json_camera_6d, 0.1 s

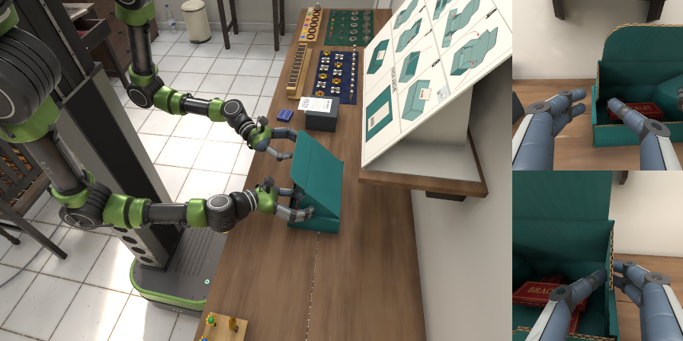R 141 91 816, 99 13 -6, -13 68 -72, 0, tips 0 7 140, 12 23 145, -12 21 145. L 124 -69 928, 96 27 -13, -29 79 -54, 31, tips 0 24 146, 12 -24 147, -12 -24 146. Base. Camera 1581, -9 -65 -76
{"right": {"position": [0.141, 0.091, 0.816], "rotation": [0.059, -0.722, -0.690, -0.133, 0.679, -0.722], "gripper": 0.000, "thumb": [0.000, 0.007, 0.140], "index": [0.012, 0.023, 0.145], "middle": [-0.012, 0.021, 0.145]}, "left": {"position": [0.124, -0.069, 0.928], "rotation": [0.044, -0.553, -0.832, -0.291, 0.790, -0.540], "gripper": 0.031, "thumb": [0.000, 0.024, 0.146], "index": [0.012, -0.024, 0.147], "middle": [-0.012, -0.024, 0.146]}, "base": [0.000, 0.000, 0.000]}

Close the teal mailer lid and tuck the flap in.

{"right": {"position": [0.141, 0.092, 0.819], "rotation": [0.068, -0.720, -0.691, -0.127, 0.680, -0.722], "gripper": 0.000, "thumb": [0.000, 0.024, 0.127], "index": [0.012, 0.002, 0.139], "middle": [-0.012, 0.005, 0.139]}, "left": {"position": [0.100, -0.104, 0.923], "rotation": [0.094, -0.599, -0.795, -0.236, 0.763, -0.602], "gripper": 0.030, "thumb": [0.000, 0.024, 0.146], "index": [0.012, -0.024, 0.147], "middle": [-0.012, -0.024, 0.146]}, "base": [0.000, 0.000, 0.000]}
